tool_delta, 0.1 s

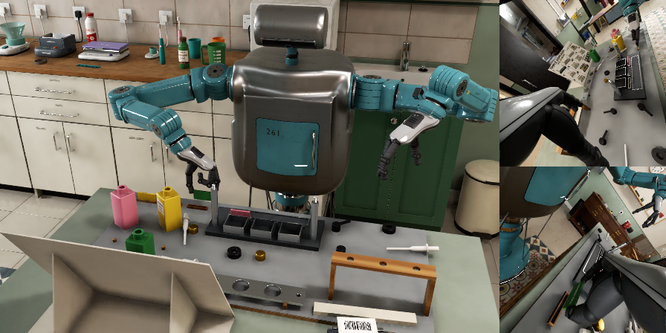R -140 761 1303, -4 99 -12, 97 1 -25, 33, tips 15 14 124, 15 79 125, 6 43 66. L 358 579 1102, 0 100 0, 86 0 51, 96, tips 15 12 123, 21 -106 124, 4 -106 125. Base. Camera 834, 0 46 89, 100 0 0

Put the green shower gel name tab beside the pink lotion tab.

R502545486501511501485t501516498i501485498m500500498 L500500501 B500500500
